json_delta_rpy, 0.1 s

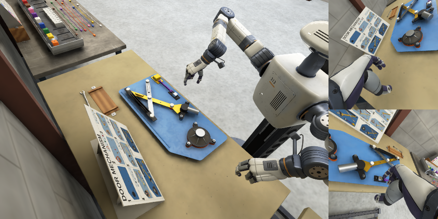R 454 -242 146, 0 0 -100, 100 2 0, 40, tips 15 9 124, 15 84 126, 6 44 74, -10 40 66, -22 39 59. L 419 301 163, 0 -1 -100, -91 42 0, 60, tips 15 -9 124, 24 -84 125, 6 -84 125, -10 -41 66, -21 -39 60. Base. Camera 832 451 826, -20 -60 -77, -97 25 6

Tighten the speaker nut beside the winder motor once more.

{"right": {"position": {"x": -8.5, "y": -13.1, "z": 4.2}, "rotation": {"roll": -0.1, "pitch": 0.1, "yaw": 5.4}}, "left": {"grip": 0.63}}
